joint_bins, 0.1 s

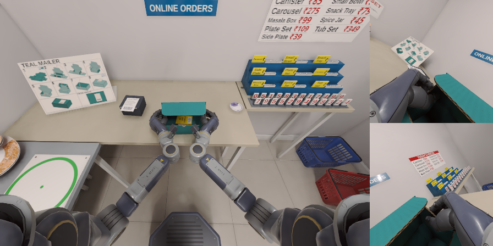R joints 21 17 -63 83 -75 -64 161, 599 -105 970, 96 23 -18, 27 -93 26, 0, tips 16 40 124, 21 55 127, 4 52 124, -12 53 121, -27 49 109. L joints 14 13 -52 83 -80 -60 161, 598 112 971, 96 -21 -18, -25 -93 -25, 0, tips 17 -40 124, 21 -55 126, 4 -51 125, -12 -53 121, -27 -50 110. Torso joints 614. Base. Head 0 50. Camera 110 0 1470, 64 0 -77, 0 -100 0

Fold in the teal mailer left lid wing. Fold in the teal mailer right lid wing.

129 129 129 128 129 129 128 0 129 134 125 128 126 126 128 126 127 128 127 128 128 128 128 128 128 128 128 128 128 128 1 127 128 127 128 130 127 128 128 128 128 128 128 128 129 127 128 128 128 128 128 128
